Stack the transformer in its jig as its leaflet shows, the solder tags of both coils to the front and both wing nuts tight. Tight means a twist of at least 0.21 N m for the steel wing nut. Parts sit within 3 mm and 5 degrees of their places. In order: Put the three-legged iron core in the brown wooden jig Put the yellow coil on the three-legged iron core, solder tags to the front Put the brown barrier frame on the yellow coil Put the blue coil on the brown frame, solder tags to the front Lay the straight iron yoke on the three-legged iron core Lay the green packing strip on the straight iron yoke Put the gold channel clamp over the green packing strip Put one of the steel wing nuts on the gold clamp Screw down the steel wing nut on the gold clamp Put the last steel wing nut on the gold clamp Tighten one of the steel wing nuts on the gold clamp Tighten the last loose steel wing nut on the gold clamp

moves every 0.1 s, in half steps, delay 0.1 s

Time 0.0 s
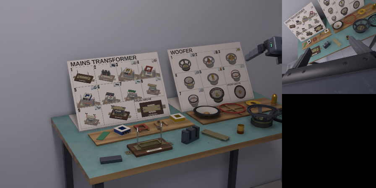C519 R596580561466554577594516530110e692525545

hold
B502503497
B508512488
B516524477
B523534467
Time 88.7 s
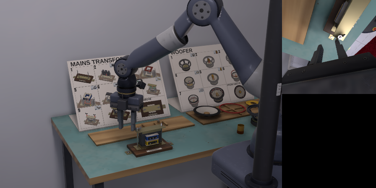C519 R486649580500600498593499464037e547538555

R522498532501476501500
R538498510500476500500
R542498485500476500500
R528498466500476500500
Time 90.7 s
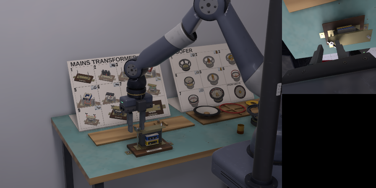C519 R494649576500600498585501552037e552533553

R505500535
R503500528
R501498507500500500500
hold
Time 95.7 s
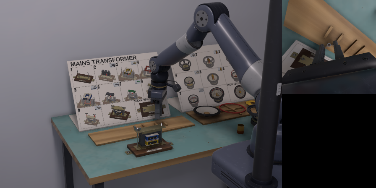C519 R517662637499600500475500403027e558548587

R501454419499468499500
R501456402499464499500
R502460395497462500500
R503460397497460500500
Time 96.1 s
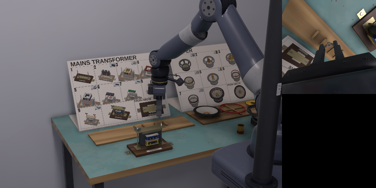C519 R517652621500600500497500400027e561537575

R503462400497460500500
R502464401500462500500
R502474415500468500500
R504484433497474500500
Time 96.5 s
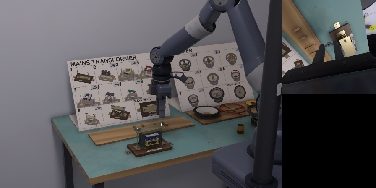C519 R517644599500600499527499404027e566527561

R502494458497484500500
R503500477499492499500
R503502491500496500500
hold
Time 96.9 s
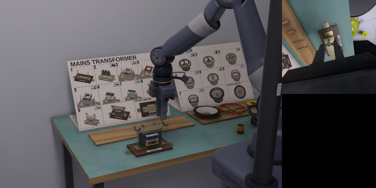C519 R517642589500600498539498408027e568525556

hold
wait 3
R501500501
hold
hold
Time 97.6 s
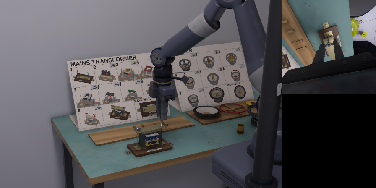C519 R517642589500600499540499408027e568525556

R501498501
hold
R503500500
R504504501
R504506501500494500500
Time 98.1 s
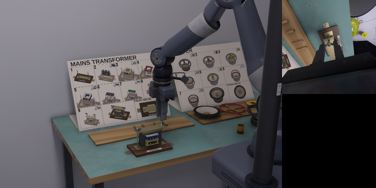C519 R517643589500600499540499408027e568525556

R501506501500466500500
R503506500501438501500
R503506500501426501500
R503504500500422500500
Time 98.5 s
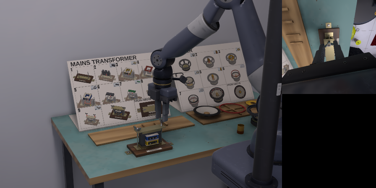C519 R518644589500600499566499425027e567525556

R503504500500420500500
R503504500501422501500
R501504499501422501500
R503508500500422500500
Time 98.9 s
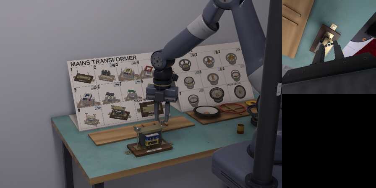C519 R517645589500600499597500476027e567526557

R503510500500420500500
R503506500501434501500
R503502500500498500500
R503500500500570500500
